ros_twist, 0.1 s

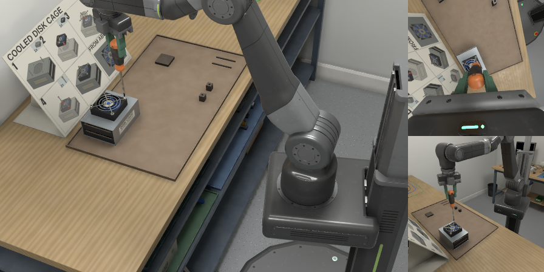R 612 -205 276, 0 0 -100, -81 59 0, 33. Base. Camera 130 1134 1317, 13 -70 -70, -99 -15 -3

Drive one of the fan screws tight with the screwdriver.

twist: {linear: {x: 0.001, y: 0.006, z: 0.002}, angular: {x: -0.01, y: 0.00, z: 2.02}}
gripper: {position: 0.000}
cmd_vel: {linear: {x: 0.000, y: 0.000}, angular: {z: 0.00}}
